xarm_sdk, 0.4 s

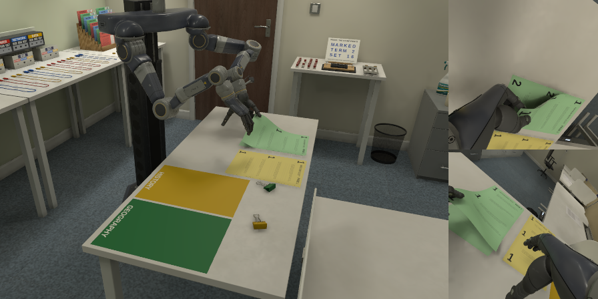R 571 -50 879, -13 -6 -99, 89 43 -14, 96, tips 15 -12 123, 21 106 124, 4 107 126, -12 107 122, -28 104 102. L 521 178 849, 94 -7 -33, 33 -3 94, 0, tips 16 -38 125, 18 -52 126, 6 -45 62, -11 -43 56, -22 -42 51. Base. Camera 1453 -1165 1490, -58 68 -45, 75 66 3
right.set_servo_cartesian([571.4, -49.9, 879.4, -171.7, -0.3, 115.7])
right.set_gripper_position(850)
right.move_thumb(15.2, -12.3, 123.0)
right.move_index(20.8, 105.7, 124.2)
right.move_middle(3.8, 106.7, 125.7)
right.move_ring(-12.2, 106.9, 121.9)
right.move_little(-28.4, 104.3, 102.3)
left.set_servo_cartesian([521.3, 178.1, 848.8, 109.5, -0.2, 85.8])
left.set_gripper_position(0)
left.move_thumb(15.6, -38.0, 124.9)
left.move_index(18.1, -51.5, 125.6)
left.move_middle(6.5, -45.2, 62.4)
left.move_ring(-10.5, -43.1, 55.7)
left.move_little(-21.9, -42.2, 50.9)
base.move(0.0, 0.0, 0.0)

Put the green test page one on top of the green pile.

right.set_servo_cartesian([605.9, 32.9, 870.5, -172.0, 0.0, 112.5])
right.move_thumb(15.1, -12.4, 123.1)
right.move_index(20.9, 105.5, 124.5)
right.move_little(-28.3, 104.3, 102.4)
left.set_servo_cartesian([502.5, 182.1, 799.8, 112.5, -0.2, 85.8])
left.move_thumb(16.0, -48.7, 121.4)
left.move_index(19.1, -39.5, 120.7)
left.move_middle(6.5, -44.7, 62.8)
left.move_ring(-10.7, -43.5, 55.5)
left.move_little(-21.5, -42.2, 50.9)
base.move(-0.1, -0.2, 0.0)
